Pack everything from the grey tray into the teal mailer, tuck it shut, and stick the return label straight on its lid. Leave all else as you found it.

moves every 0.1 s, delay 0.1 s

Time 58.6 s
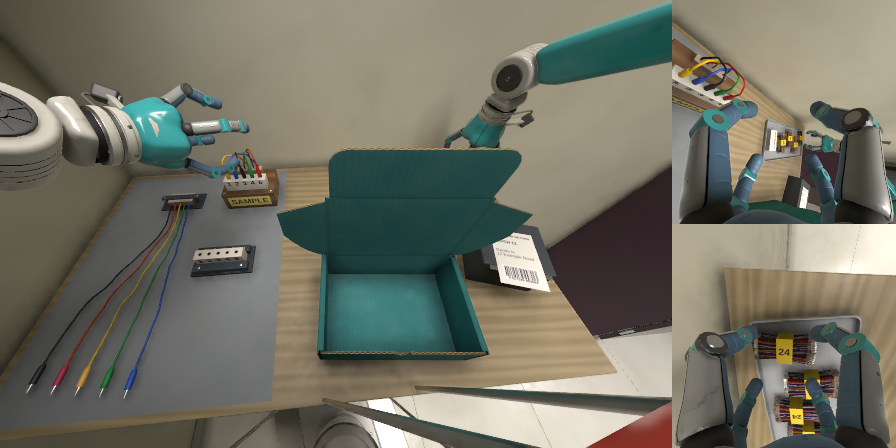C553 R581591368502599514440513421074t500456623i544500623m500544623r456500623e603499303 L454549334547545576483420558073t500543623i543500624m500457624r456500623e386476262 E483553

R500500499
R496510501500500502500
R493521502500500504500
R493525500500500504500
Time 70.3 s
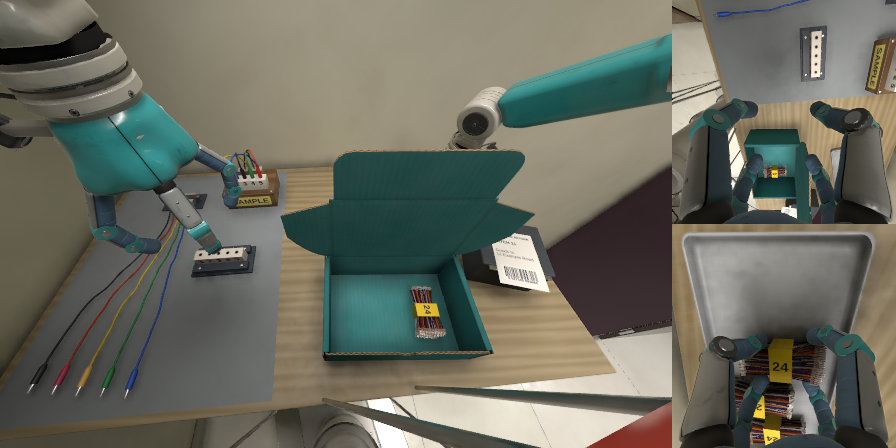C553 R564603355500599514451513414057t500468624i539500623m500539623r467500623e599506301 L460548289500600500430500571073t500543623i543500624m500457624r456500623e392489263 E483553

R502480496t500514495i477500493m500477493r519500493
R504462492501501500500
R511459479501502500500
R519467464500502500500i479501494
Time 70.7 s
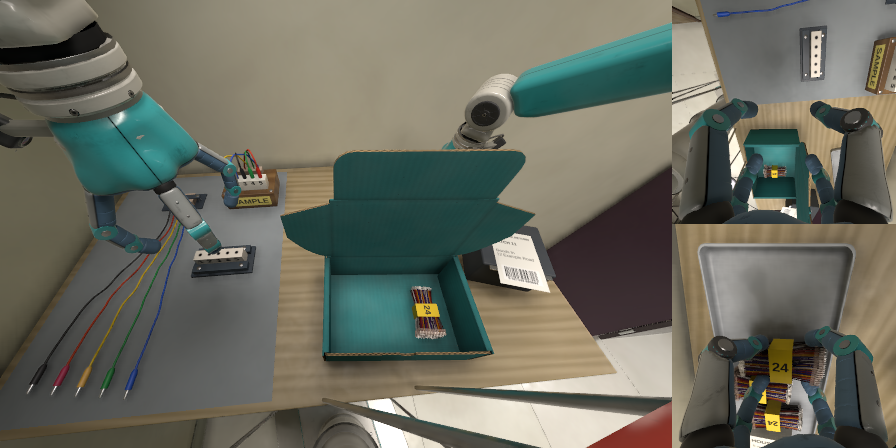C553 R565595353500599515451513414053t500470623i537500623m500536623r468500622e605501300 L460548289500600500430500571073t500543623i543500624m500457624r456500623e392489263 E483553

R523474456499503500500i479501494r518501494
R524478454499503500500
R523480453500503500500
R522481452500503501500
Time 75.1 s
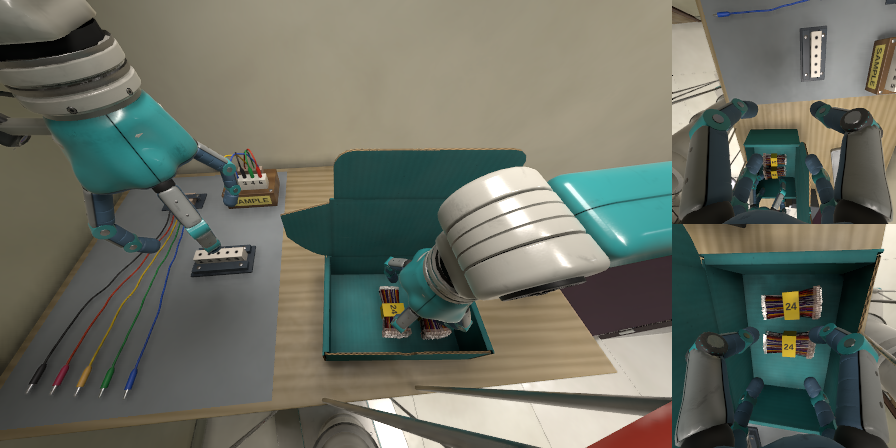C553 R534581277503599514431512429072t500457623i543500623m500542623r457500623e607522279 L460547289500600500430500571073t500543623i543500624m500457624r456500623e392489263 E483553

R555497499501497501500
R554498499500497501500
R554498500500497500500
R555498501500498500500
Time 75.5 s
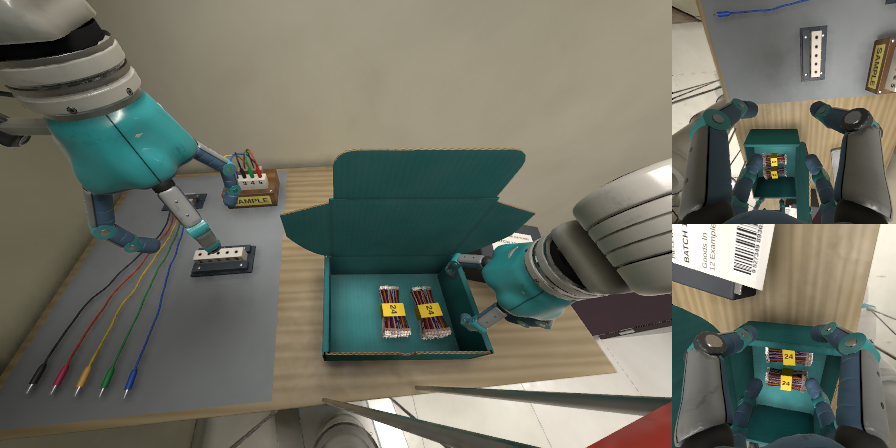C553 R554580277501599515433512426073t500456623i544500623m500543623r456500623e624509276 L460547289500600500430500571073t500543623i543500624m500457624r456500623e392489263 E483553

R554498504500498501500
R552498511501497501500
R549498520501497501500
R539498531500498501500
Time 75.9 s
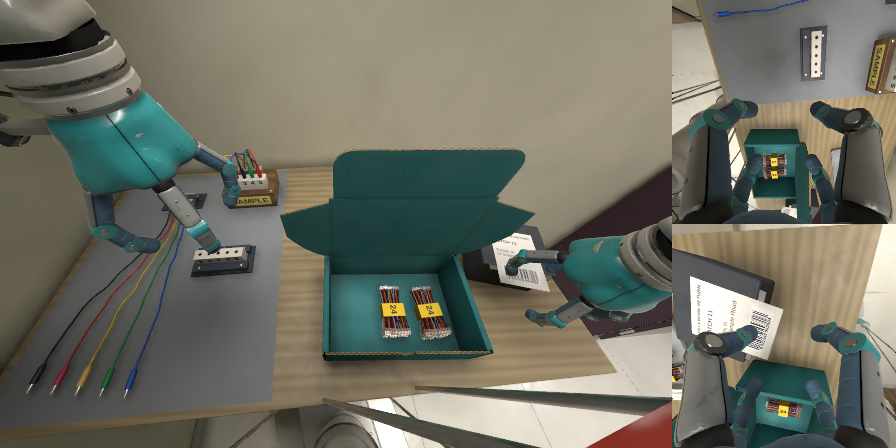C553 R580580281499599515437511424074t500456623i544500623m500543623r456500623e640482270 L460547289500600500430500571073t500543623i543500624m500457624r456500623e392489263 E483553

R527499541500498501500
R511499549500497501500
R498499552
R488499551500498501500
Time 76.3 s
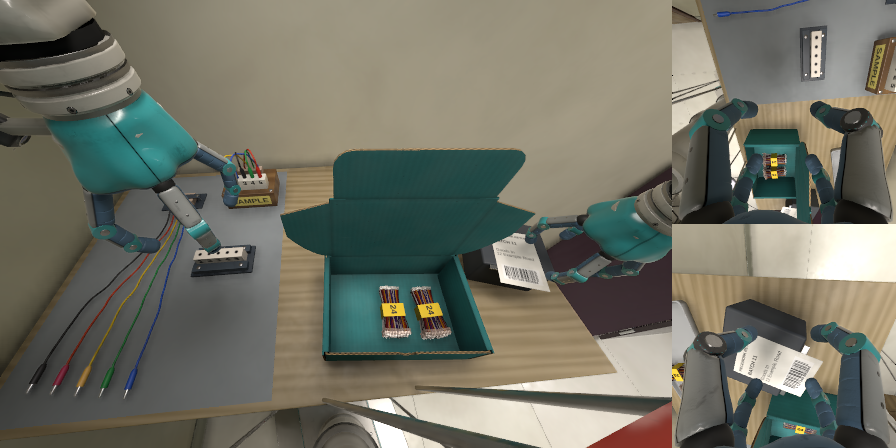C553 R590580296497599515439511422074t500456623i544500623m500543623r456500623e640475273 L460547289500600500430500571073t500543623i543500624m500457624r456500623e392489263 E483553

R482500550500497501500
R478501549501497501500
R475502548501498500500
R473504546500498500500
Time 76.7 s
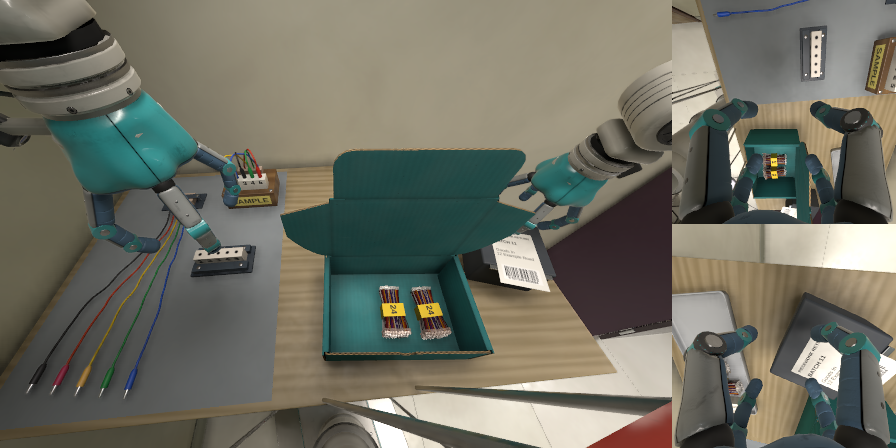C553 R581581321495599516442510419074t500456623i544500623m500543623r456500623e631482286 L460547289500600500430500571073t500543623i543500624m500457624r456500623e392488263 E483553

R471505544500497501500
R468506541501497501500
R466508539501498501500
R463510536501498501500
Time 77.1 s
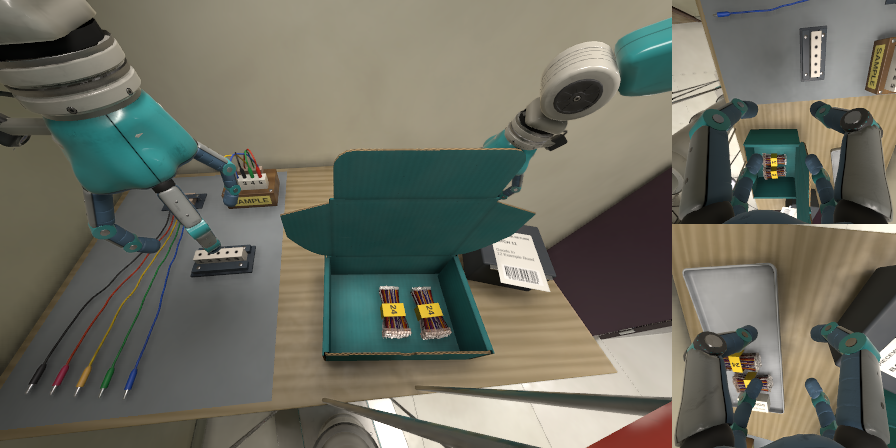C553 R570583338494599515445509417074t500456623i544500623m500543623r456500623e621489294 L460547289500600500430500571073t500543623i543500624m500457624r456500623e392488263 E483553

R461511534501498501500
R460513533501497501500
R464512529
R479506516
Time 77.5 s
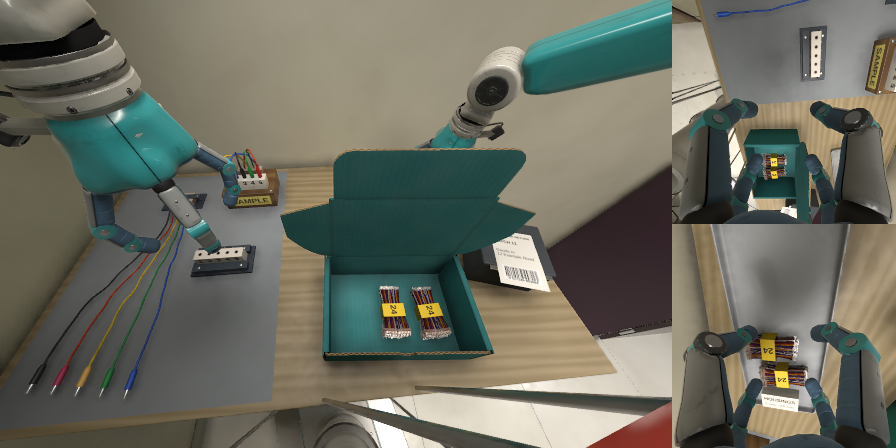C553 R553589354492598516448509415074t500456623i544500623m500543623r456500623e603498303 L460547289500600500430500571073t500543623i543500624m500457624r456500623e392488263 E483553

hold
hold
R502499499
hold
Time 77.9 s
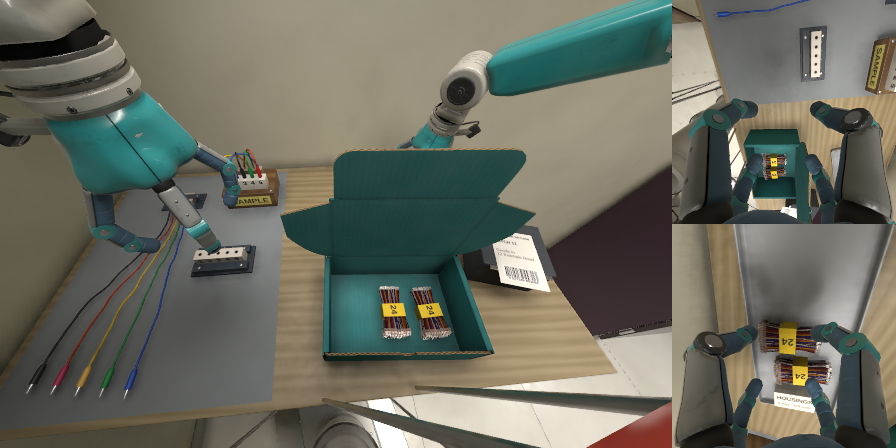C553 R548591358491598516448509415074t500456623i544500623m500543623r456500623e596500305 L460547289500600500430500571073t500543623i543500624m500457624r456500623e392489263 E483553

hold
R500510500
R500521500
R500525500
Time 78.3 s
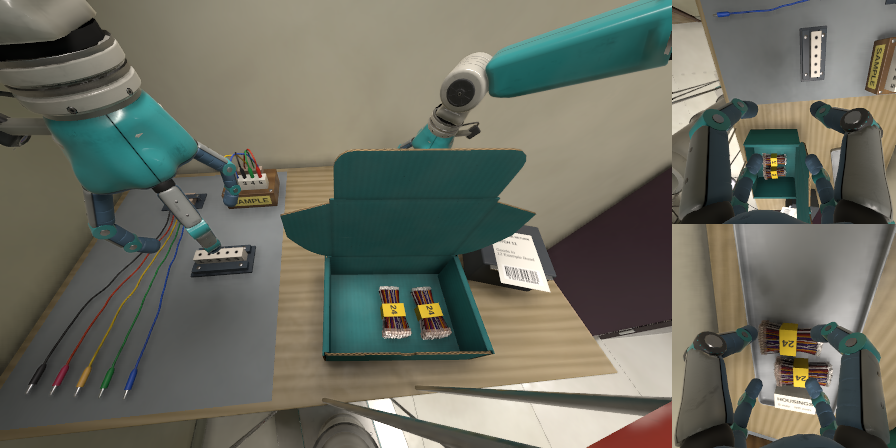C553 R548594358491598516448509415074t500456623i544500623m500543623r456500623e594503305 L460547289500600500430500571073t500543623i543500624m500457624r456500623e392489263 E483553

R500521500t500504500i496500500m500496500r504500500
R500514499t500512500i488500500m500488500r512500500
R500506499t500512500i488500500m500488500
R500502500t500512500i488500500m500488500r512500500
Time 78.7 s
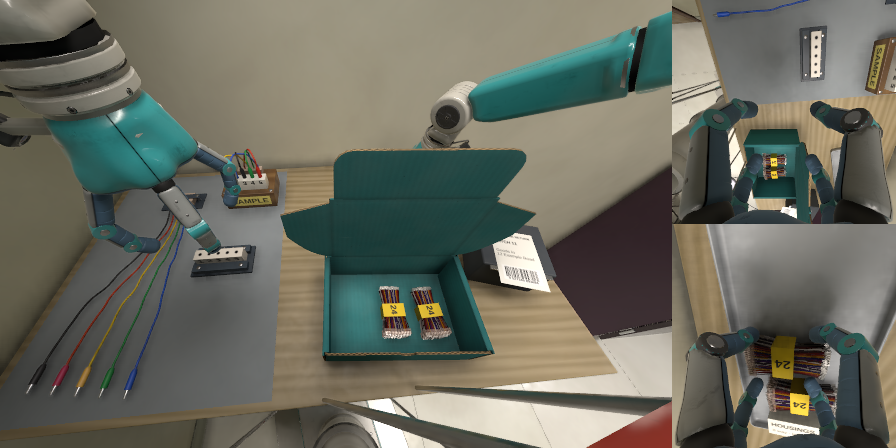C553 R548602358491598516448509415066t500461623i540500623m500540623r460500623e590507304 L460547289500600500430500571073t500543623i543500624m500457624r456500623e392488263 E483553

R500500499t500502499i498500499m500497499r505500499
Rt500508497i492500497m500491497r513500497
Rt500513495i485500494m500484494r520500494
R501496499t500514496i484500495r521500494
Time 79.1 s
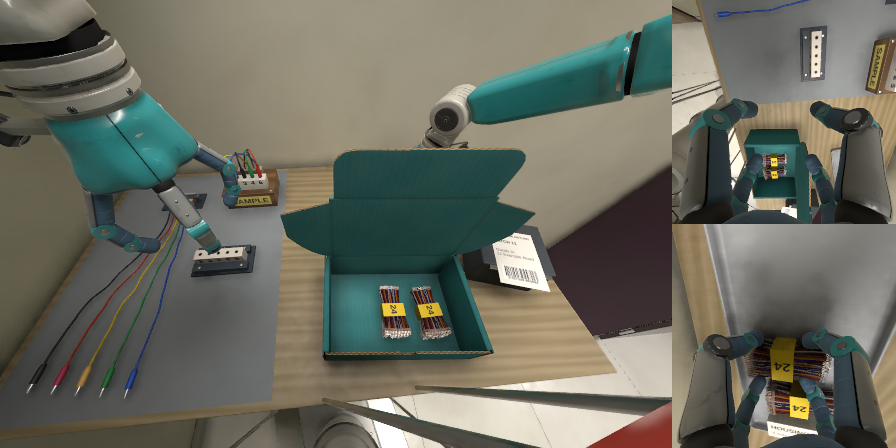C553 R548603359491598516448510415055t500464623i532500622m500532623r463500623e589508304 L460547289500600500430500571073t500543623i543500624m500457624r456500623e392489263 E483553

R502480497i486500496
R506463494e527475505
R517458485500501500500
R529463473500502500500
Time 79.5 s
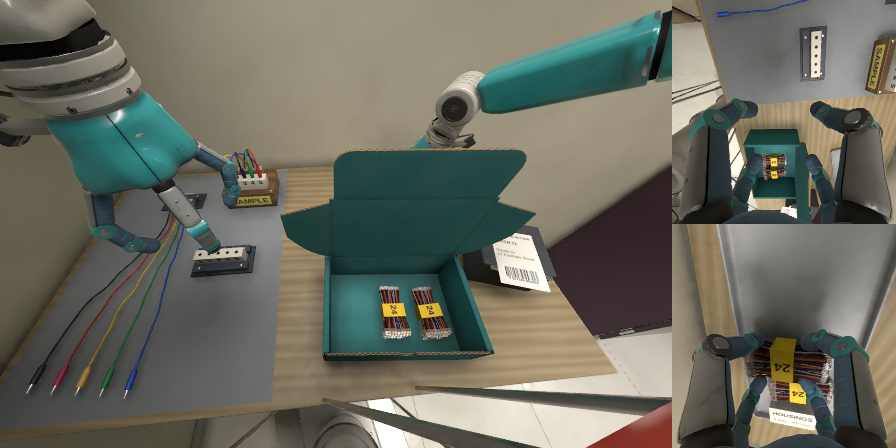C553 R549595358491598516448510415053t500465623i532500622m500532622r464500623e596502304 L460547289500600500430500571073t500543623i543500624m500457624r456500623e392488263 E483553

R535470466500502500500
R537475464500502500500
R536479461499502500500
R534482459499502501500
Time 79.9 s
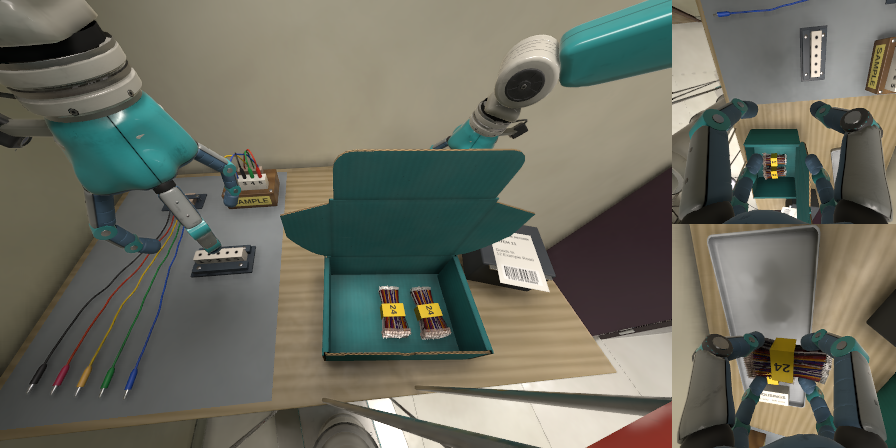C553 R565581343493598517445510417053t500465623i532500622m500532622r464500623e620488295 L460548289500600500430500571073t500543623i543500624m500457624r456500623e392489263 E483553

R532487456500502501500
R530492453500502500500i487499496m499486495r520499494
R527496451499502500500i487499496m499486495r520499494
R525499450499502500500i487498496m499486496r520498494
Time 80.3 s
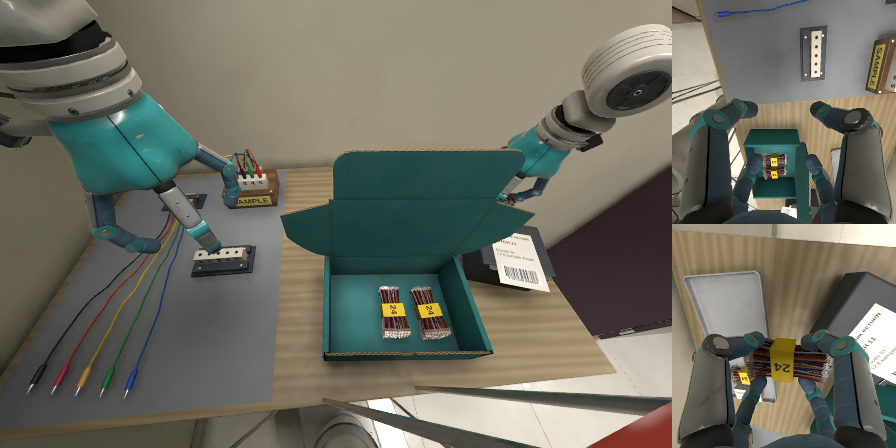C553 R578576323493598517442510419053t500465623i532500622m500531622r464500623e633478283 L460547289500600500430500571073t500543623i543500624m500457624r456500623e392489263 E483553

R524502449500502500500i487498496m498486496r520498494
R521504448500502500500i487498496m498486496r520498494
R513506446500502500500i487498496m498486496r520498494
R504506447500502500500i487498496m498486496r520498494
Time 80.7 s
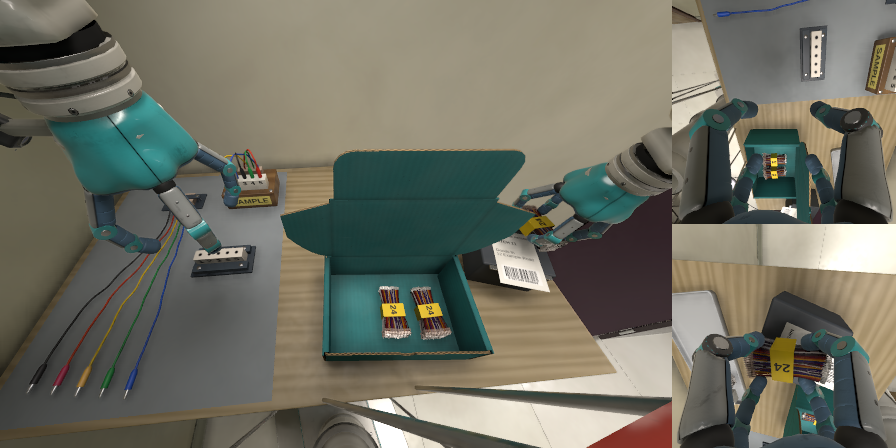C553 R587578304493598517440509420053t500465623i532500622m500531622r464500623e639474275 L460547289500600500430500571073t500543623i543500624m500457624r456500623e392489263 E483553

R487504452500502500500i487498496m498486496r520498494
R470502459500502500500i487498496m498486496r520498494
R456500470500502500500i487498496m498486496r520498494
R449498480500502500500i487497496m498486496r520498494
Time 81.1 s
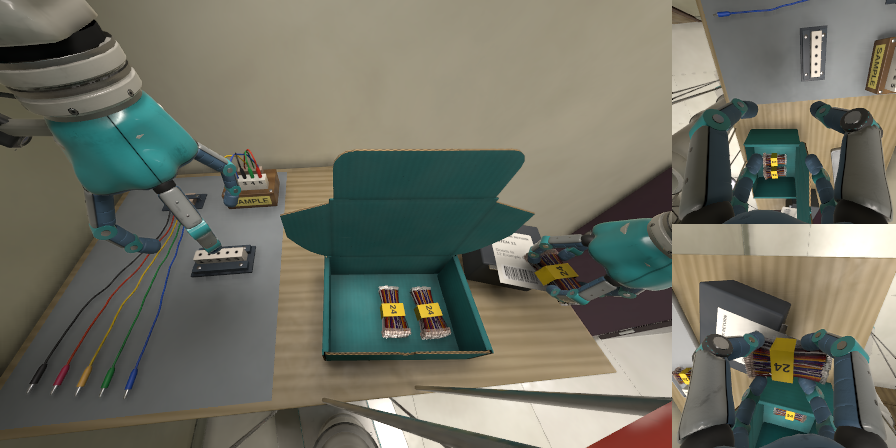C553 R580580282494598517437509423053t500465623i532500622m500532622r464500623e640485268 L460547289500600500430500571073t500543623i543500624m500457624r456500623e392489263 E483553

R445497489500502500500i487497496m498486496r520497494
R444497494500502500500i487497496m498486496r520497494
R444496497500502500500i487497496m497486496r520497494
R444496498500502500500i487497497m497486496r520497494
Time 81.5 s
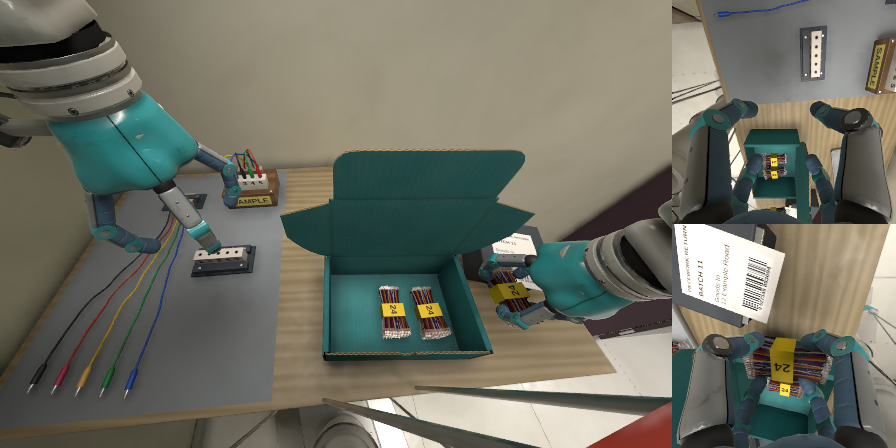C553 R556579277494598517435509425053t500465623i532500622m500532622r464500623e626508273 L460547289500600500430500571073t500543623i543500624m500457624r456500623e392489263 E483553

R444495499500502500500i487497497m497486496r520497494
R444495500500502500500t500514496i487497497m497487496r520497494
R444495501500502500500i487497496m497487496r520497494
R445497500500502500500i487497496m497487496r520497494
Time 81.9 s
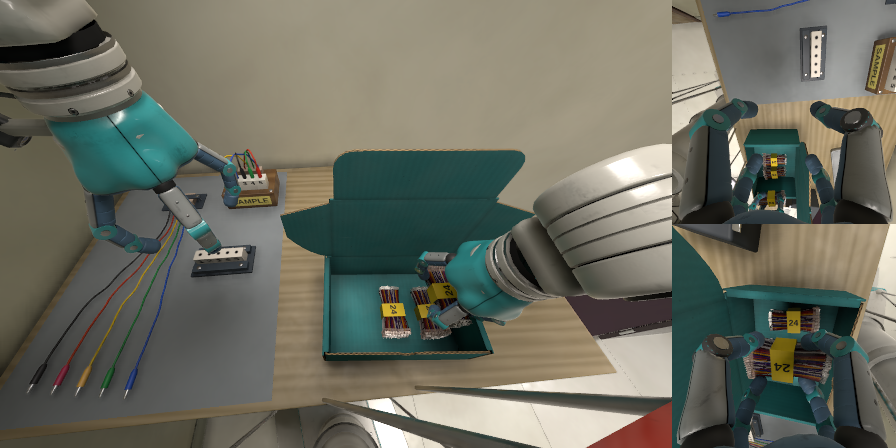C553 R532577277495598517433509427053t500465623i532500622m500532622r464500623e603525278 L460547289500600500430500571073t500543623i543500624m500457624r456500623e392489263 E483553

R448507499500502500500i487497496m497487496r520497493
R455519499500502500500i487497496m497487496r521497493
R472535500500502501500t500513496i487497496m497487496r520497494
R488547500i487497496m497487496r519497494
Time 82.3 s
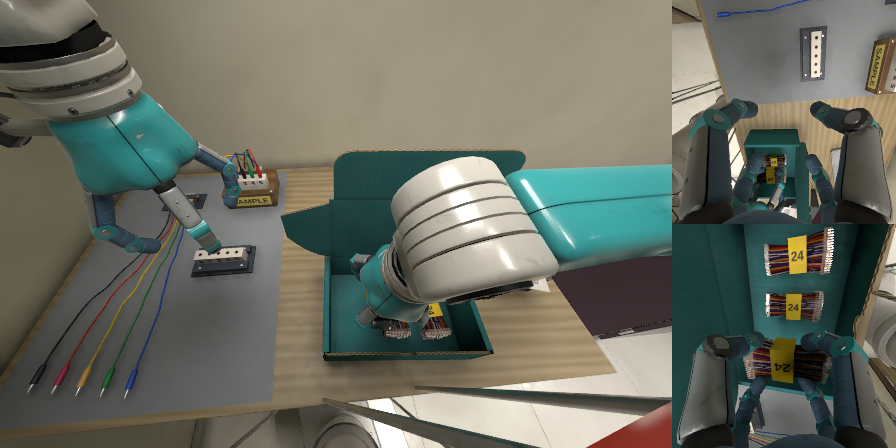C553 R512581277496598517431509429053t500465623i532500622m500532622r464500622e587531279 L460547289500600500430500571073t500543623i543500624m500457624r456500623e392489263 E483553

R499547499i488497496m497487496r519497494
R501538499500500500500t500510497i491497497m498490497r515497496
R501522499t500503499i497499499m499497499r505499499
R500508499t500499500i501500500m500501500r499500500
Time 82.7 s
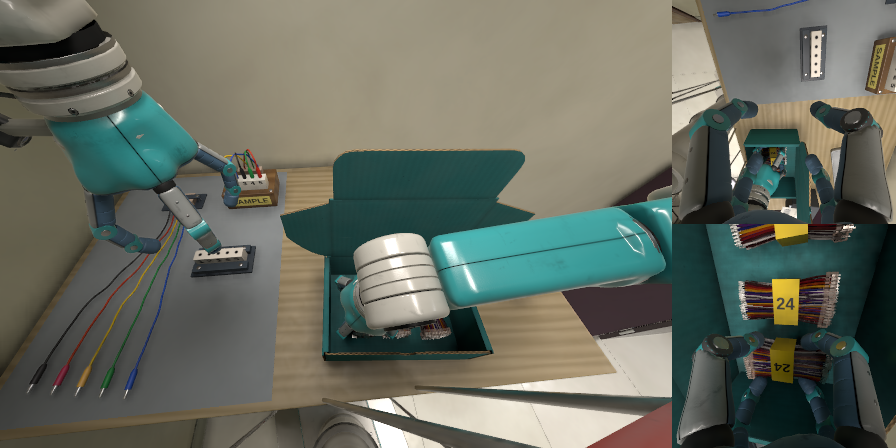C553 R509602278496598517430509429054t500465623i532500622m500532622r464500622e582535274 L460547289500600500430500571073t500543623i543500624m500457624r456500623e392489263 E483553

Rt500498500i502500500m500502500r498500500
Rt500497500i503500500m500503500r497500500
Rt500497500i503500500m500503500
Ri503500500r498500500
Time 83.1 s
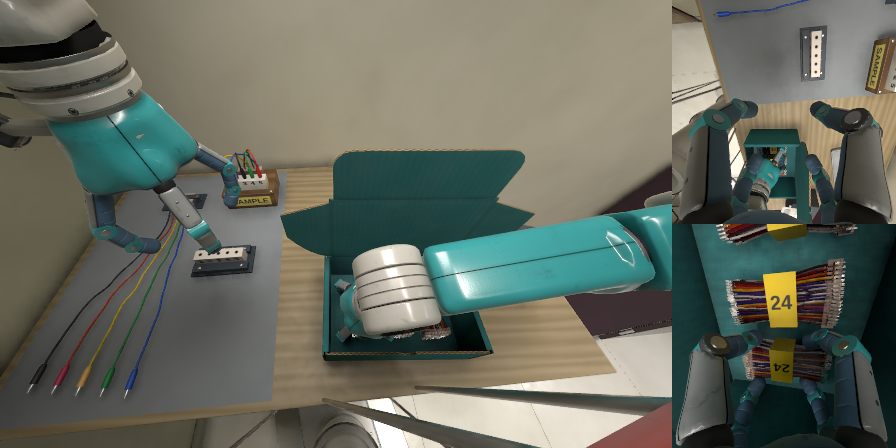C553 R509603277495598517430509429060t500461623i535500622m500535622r461500622e582535274 L460547289500600500430500571073t500543623i543500624m500457624r456500623e392489263 E483553

R501496500t500498500
R501481500t500499500
R501464500t500501500
R505453500t500501500i503500500m500503500r501500500
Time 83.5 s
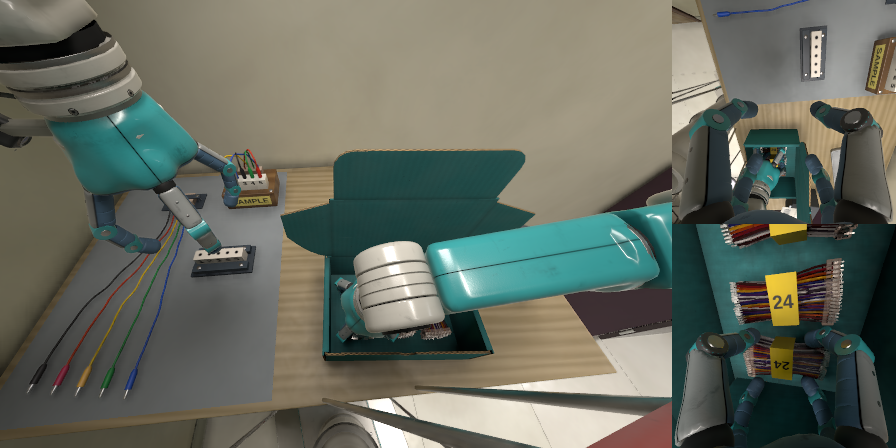C553 R509600278495598517430509429063t500460623i537500622m500536622r460500622e583534275 L460547289500600500430500571073t500543623i543500624m500457624r456500623e392489263 E483553

R513451499500499500500t500497501i506500501m500507501r497500501
R530463498500498500500i506500501
R547480499500498499500t500497500
R556493499500497499500
